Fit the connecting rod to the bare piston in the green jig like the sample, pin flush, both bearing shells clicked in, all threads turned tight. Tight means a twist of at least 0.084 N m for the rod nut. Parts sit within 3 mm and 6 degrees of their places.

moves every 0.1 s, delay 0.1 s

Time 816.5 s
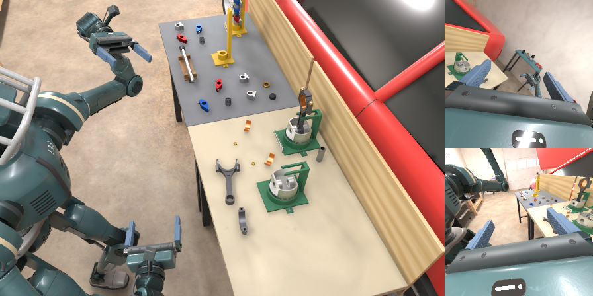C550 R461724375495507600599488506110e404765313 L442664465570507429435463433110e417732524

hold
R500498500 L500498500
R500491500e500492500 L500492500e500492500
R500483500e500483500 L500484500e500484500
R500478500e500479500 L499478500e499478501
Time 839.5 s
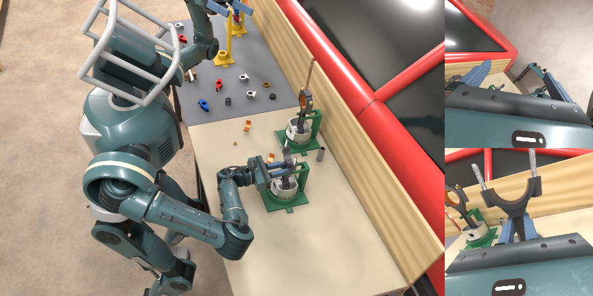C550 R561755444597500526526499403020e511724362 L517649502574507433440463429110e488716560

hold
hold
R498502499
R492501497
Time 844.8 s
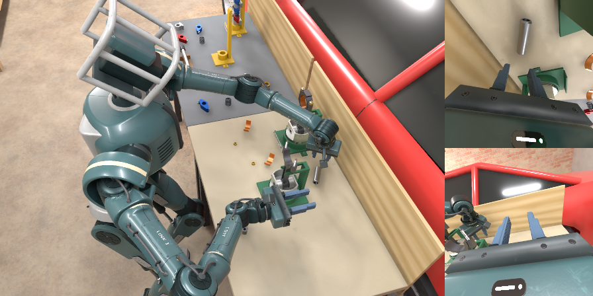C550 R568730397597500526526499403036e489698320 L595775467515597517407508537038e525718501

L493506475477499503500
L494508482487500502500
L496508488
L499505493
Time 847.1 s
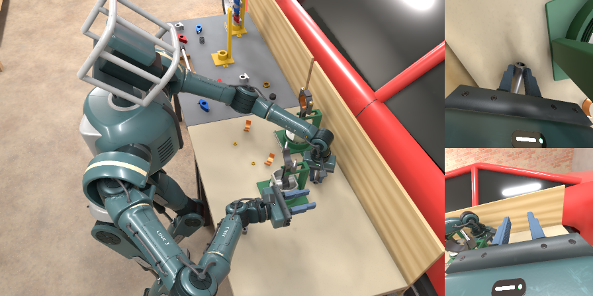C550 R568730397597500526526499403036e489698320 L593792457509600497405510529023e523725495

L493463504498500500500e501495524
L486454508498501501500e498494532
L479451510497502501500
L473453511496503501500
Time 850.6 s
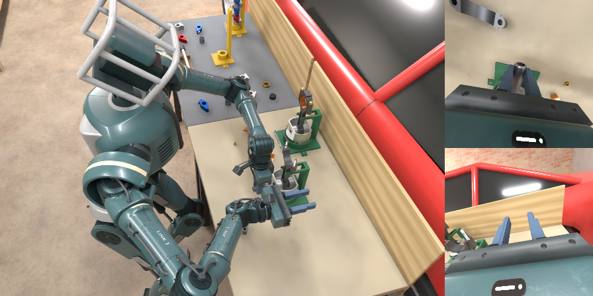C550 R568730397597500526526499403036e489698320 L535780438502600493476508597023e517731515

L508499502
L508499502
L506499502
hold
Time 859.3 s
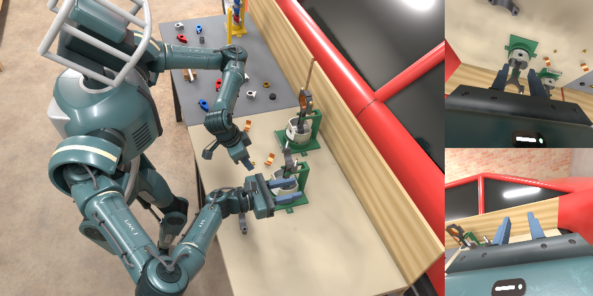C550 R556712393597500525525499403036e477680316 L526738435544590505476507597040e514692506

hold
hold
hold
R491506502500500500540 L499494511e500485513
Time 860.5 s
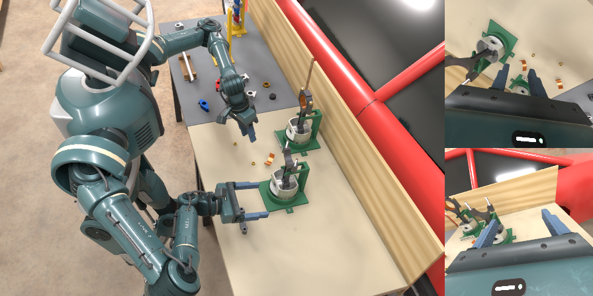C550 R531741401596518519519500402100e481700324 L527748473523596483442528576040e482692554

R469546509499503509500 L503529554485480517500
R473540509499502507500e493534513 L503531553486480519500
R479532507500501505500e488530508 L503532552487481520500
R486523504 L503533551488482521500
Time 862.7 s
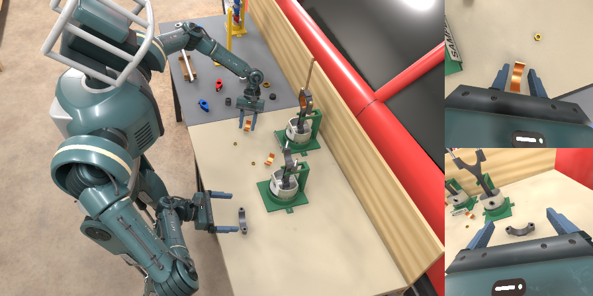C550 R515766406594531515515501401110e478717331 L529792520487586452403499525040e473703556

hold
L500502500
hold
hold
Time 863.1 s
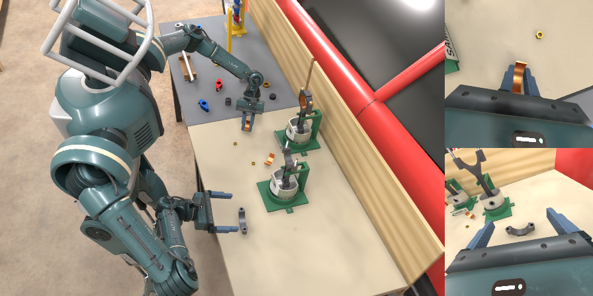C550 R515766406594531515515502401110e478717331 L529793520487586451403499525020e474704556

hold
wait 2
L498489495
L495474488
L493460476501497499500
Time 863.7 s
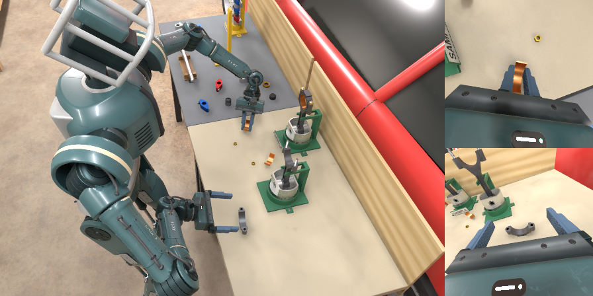C550 R515766406594531515515501401110e478717331 L528790519487587452403499525019e473703556

L491454464501493500500
L491454457500491500500
L495455453500490500500e495482506
L499457451500489500500
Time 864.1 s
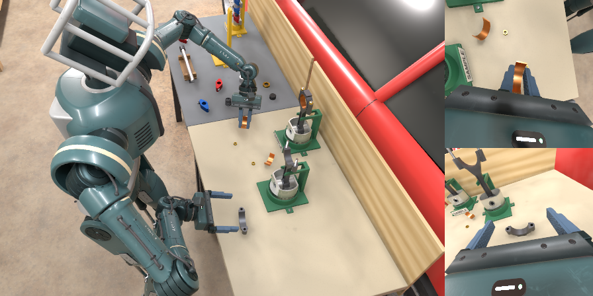C550 R515766406594531515515501401110e478717331 L524770502493587452401500515019e467694562

L503459450499489500500
L508460448499488500500
L512461449499488500500
L518463449499488500500
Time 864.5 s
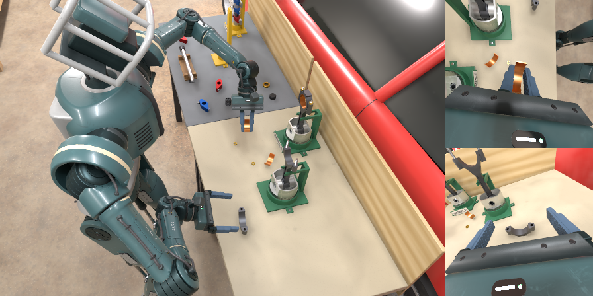C550 R515766406594531515515501401110e478717332 L527750477503587451400501495019e474691559

L523466450499489500500
L529469451499489500500
L534473454498489500500e542497465
L535483460498492500500
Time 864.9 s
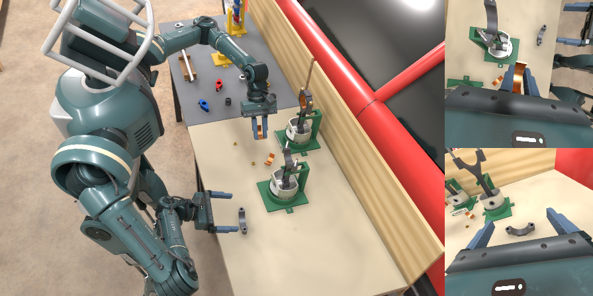C550 R515766406594531515515501401110e478717332 L539736456511587451402501479019e492692546

L532493469499495500500
L523503481
L513509491
R500500500 L505508497
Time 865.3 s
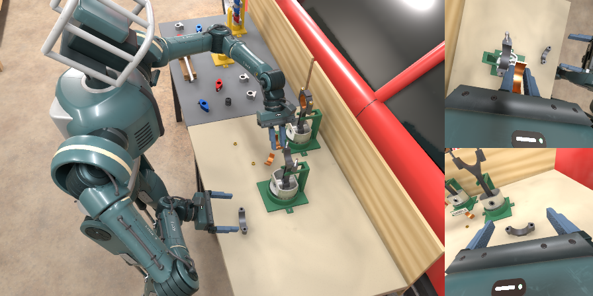C550 R515766406594531515515502401110e478717332 L550736446513586451403501474019e501693536

L501504500
hold
hold
hold
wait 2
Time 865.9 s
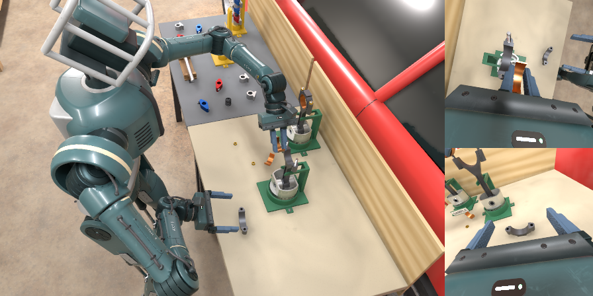C550 R515766406594531515515501401110e478717331 L550737446514586451403501474019e501693535

L505502489499499500500
L511506480
L516510483
L518512492
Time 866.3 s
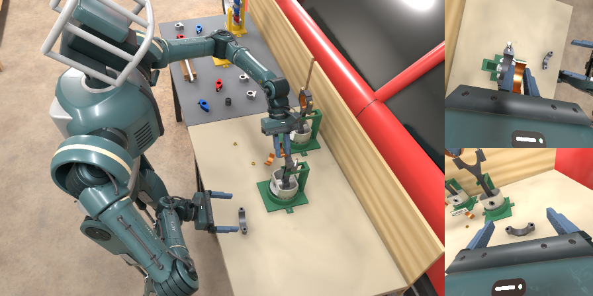C550 R515766406594531515515501401110e478717331 L553739440514586451403501474019e503694531

L516510499
L513508502
L508507502
L503507501500500499500
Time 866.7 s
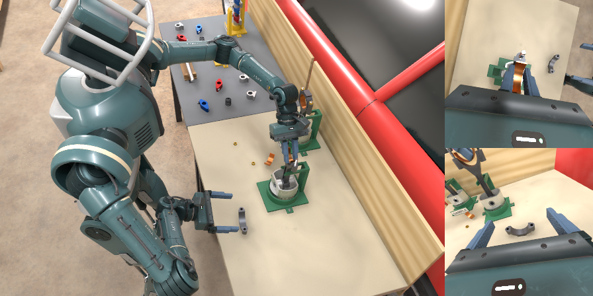C550 R515766406594531515515501401110e478717331 L560743440514586451404501474019e506696527

L500506500
L499504500500500500510
L500502500500500500509
L500501500
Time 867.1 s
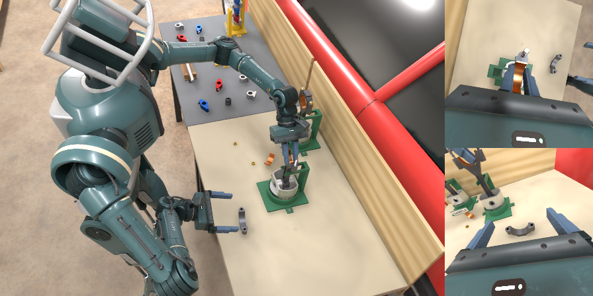C550 R515766406594531515515501401110e478717331 L560745440515586451404502474019e505697526

hold
hold
hold
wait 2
L500497501
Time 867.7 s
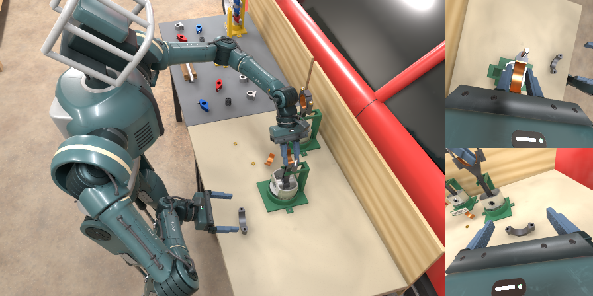C550 R515766406594531515515501401110e478717331 L560745440515586451403501474028e505698526

L500494501500500500484
hold
hold
hold
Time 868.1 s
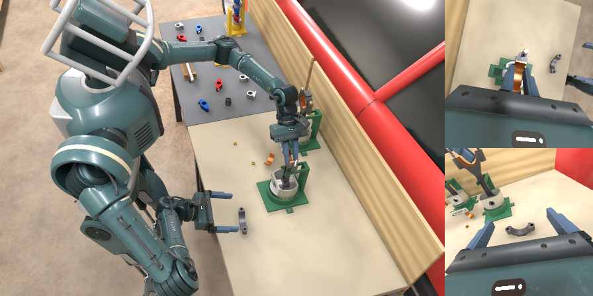C550 R515766406594531515515501401110e478717331 L560744440515586451403502474014e505697527

hold
L500503500
L500507500
L500509499
L500511498
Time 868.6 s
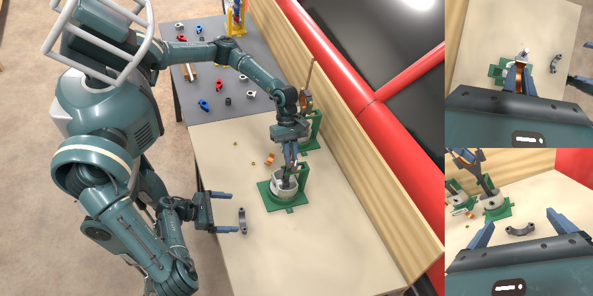C550 R515766406594531515515501401110e478717331 L560745440515585450404502474012e505697527

L500513497
L501515497
L501516497
hold
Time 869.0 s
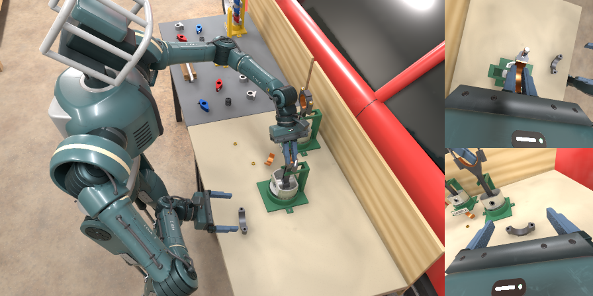C550 R514765407594531515515501401110e478717332 L560745440515585450404502474012e505698526

hold
L500508499
L499501500
L499495500
L499489500500500500528
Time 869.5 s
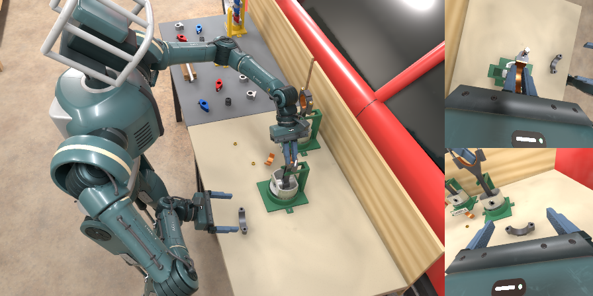C550 R515766406594531515515502401110e478717331 L560745440515586450403501474012e505698527

L499482502
L499480505
L499482505
L498486504
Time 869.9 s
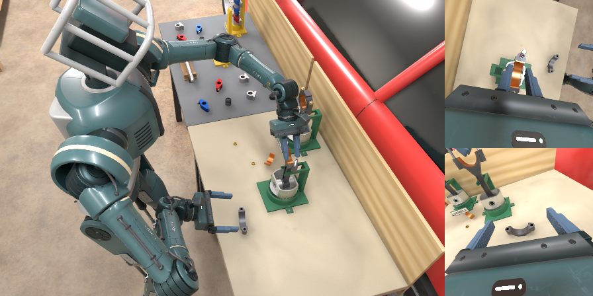C550 R515766406594531515515502401110e478717331 L559738441515586451404501474031e505695528

L499492503
L500497501
hold
hold
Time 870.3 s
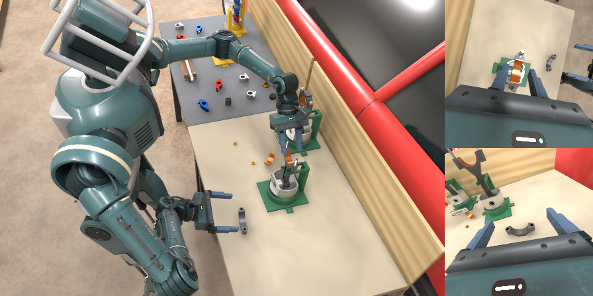C550 R515766406594531515515501401110e478717331 L559734442515586451404501474040e505693529

R497492491 L498497511500501500500
R496485479e486487476 L495498523500503500500
R503489462499502502500e474479462 L491517533502511500500
R512498447498503504500 L488539540503521500500
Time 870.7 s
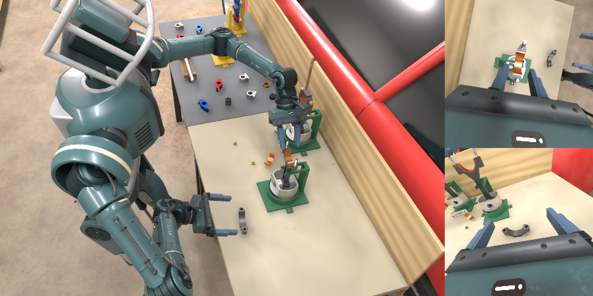C550 R514761397594533514514501401110e472712322 L557736451511586451402502481040e501694535

R517505447499502504500e467471464 L488552540503527501500
R516509457499502503500e470482475 L489555536502528501500
R511510471 L489557533500529501500
R506509484500501501500 L490557530499529500500
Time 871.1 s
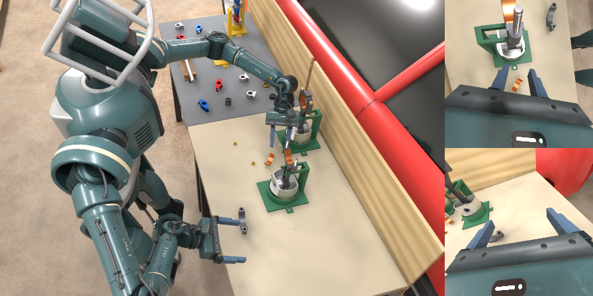C550 R520765378592537510511500401110e460703310 L552760468489587453403500523040e497702537

R503506493 L492553524499523500500
L494546517499516500500
L496533509499509500500
R500500500 L499521504
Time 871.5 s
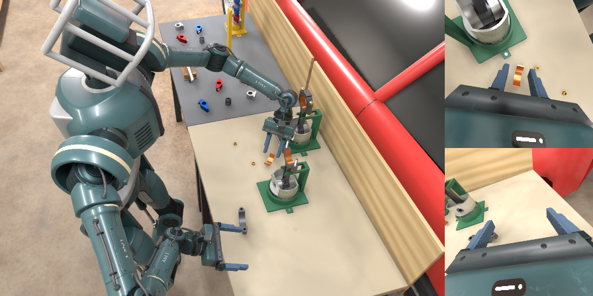C550 R521766376592538510511500401110e459702310 L550779475476586455412500547040e497709532

L500510502
L500503500
hold
hold
hold
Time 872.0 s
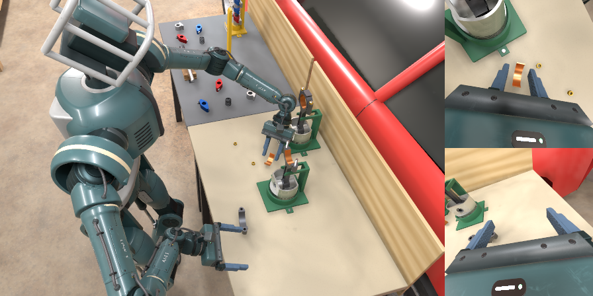C550 R521766376592538510511500401110e459702310 L549783476476586456412500548040e498711530

L498507500
L496514500500499500500
L496519499
L499520499
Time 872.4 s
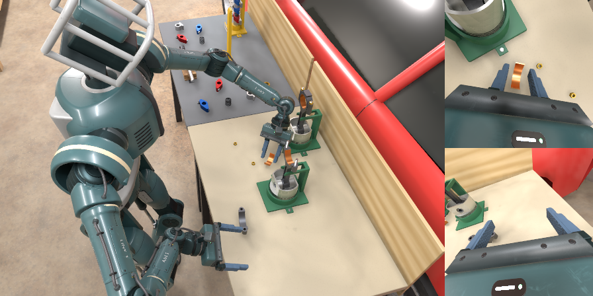C550 R521766376592538510511500401110e459702310 L548788476476586456412500547040e497713529

L500518500
L500512500500500500460
hold
hold
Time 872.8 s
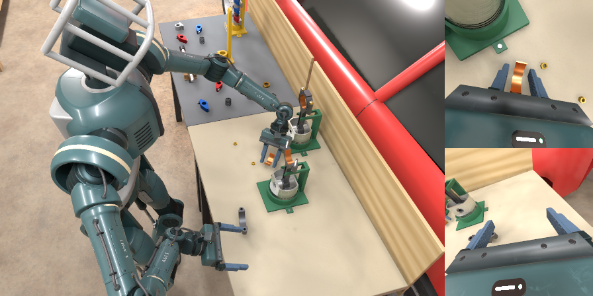C550 R521766376592538510511500401110e459702310 L548793476476586455412500547033e497716526

L501503500
hold
hold
hold
hold
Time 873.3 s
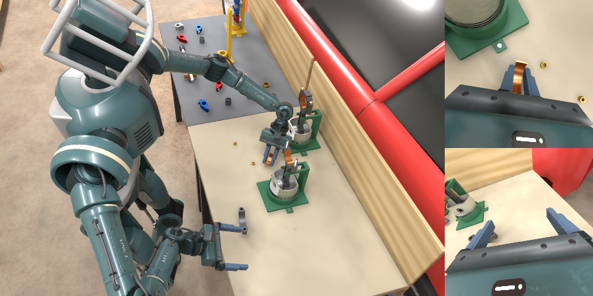C550 R521766376592538510511500401110e459702310 L548793476476586455412500547019e497716526

L495492495
L489481489501499499500
L479473479501495500500
L468471469501491500500e489486526
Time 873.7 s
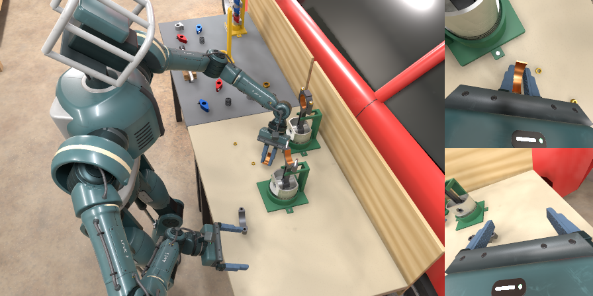C550 R521766376592538510511500401110e459702310 L543786471478587456410500544019e495713533

L463475462501488500500
L462480459501485500500
L464483455500484500500
L466485452500484500500
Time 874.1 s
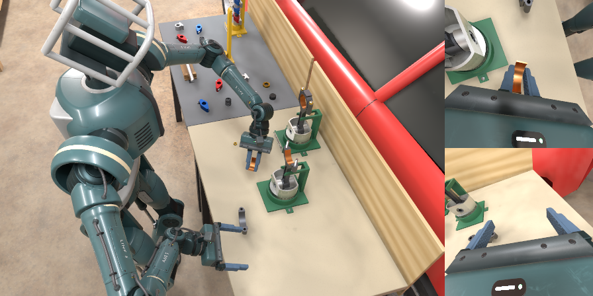C550 R521766376592538510511500401110e459702310 L526777453489588453403501524019e491709539

L469488450500484501500
L472491447499484501500
L478497445499484501500
L486502445499485500500
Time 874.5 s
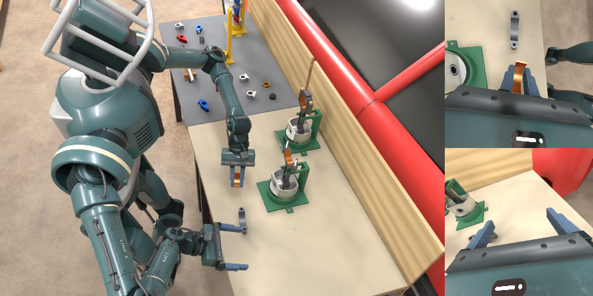C550 R521766376592538510511500401110e459702310 L514773430500587451400500501019e496715530

L496510454499489500500
L504518466499493500500
L505519481
L503515493
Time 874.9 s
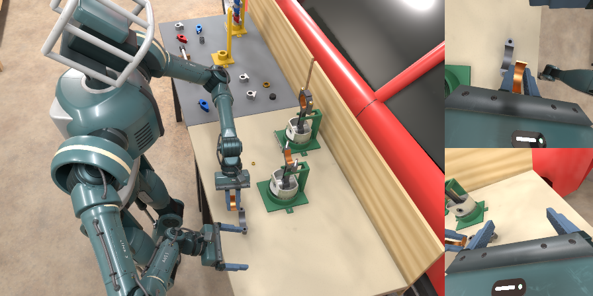C550 R521766376592538510511500401110e459702310 L513779414505587451401500489019e498723516

L502509499
hold
hold
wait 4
L502502491
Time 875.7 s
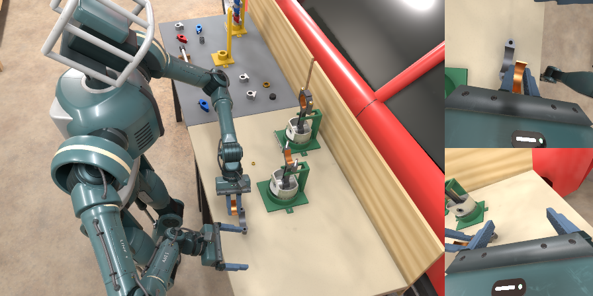C550 R521766376592538510511500401110e459702310 L514781414506587450401500489019e497724515

L504503482
L509507483
L515511490
L516511496499500501500
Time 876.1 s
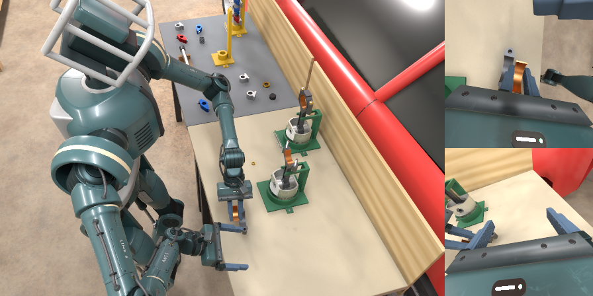C550 R521766376592538510511500401110e459702310 L517784408505587451401500490019e499725508

L513508500
L508507501
L503507501
L500506500
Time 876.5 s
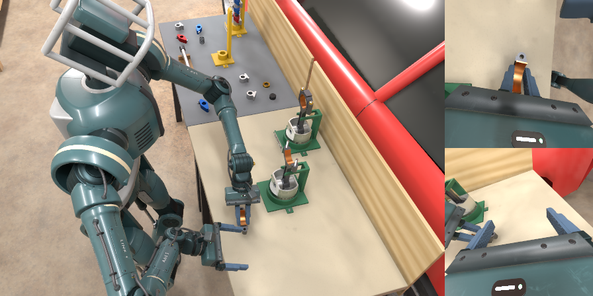C550 R521766376592538510511500401110e459702310 L521787407505586450401499490019e499725506

L499504500500500500510
L499503500500500500509
hold
hold
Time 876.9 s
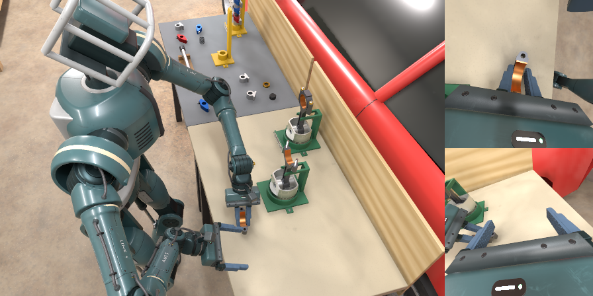C550 R521766376592538510511500401110e459702310 L521789407505586450401500490028e498726506

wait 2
L500497502
L500494503500501500484
L500495502
hold
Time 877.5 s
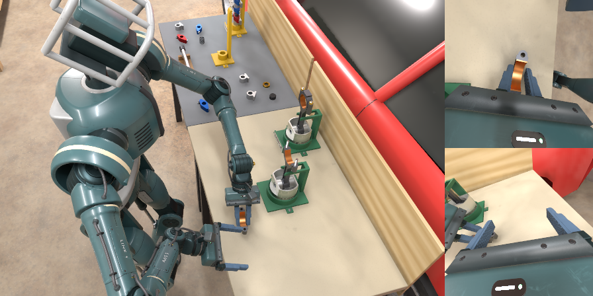C550 R521766376592538510511500401110e459702310 L521788408504586450400500490015e499725507

hold
hold
L500503500
L500507500
L500509499
